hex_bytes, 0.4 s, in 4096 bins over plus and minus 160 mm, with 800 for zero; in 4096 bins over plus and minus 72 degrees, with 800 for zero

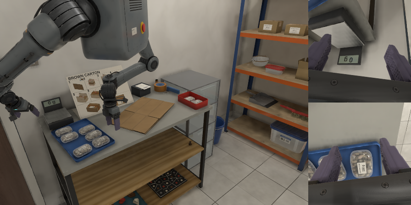R -250 626 1000, 0 100 0, 69 0 -72, 68. L -723 552 1023, -3 82 57, -100 0 -5, 94. Base. Camera 714, -2 44 90, 100 3 0

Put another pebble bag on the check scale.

2C47BF85E7FA8097E5465800800800800800800000800800800
